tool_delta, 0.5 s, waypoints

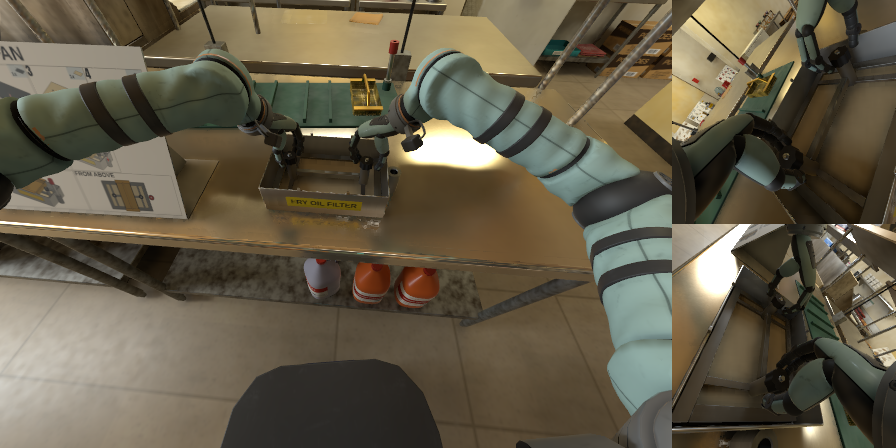R 73 328 388, 2 100 0, -82 2 57, 37, tips 13 14 104, 20 64 105, 5 63 105. L -98 328 403, 0 100 0, -48 0 -87, 36, tips 13 -15 105, 20 -64 106, 5 -64 105. Base. Camera 1286, 1 83 56, 100 -1 0

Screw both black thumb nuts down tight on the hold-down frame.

R499501499498500394494t500505500i500496500m500497500 L500499500500500394494t500496500i500505500m500503500 B500500500
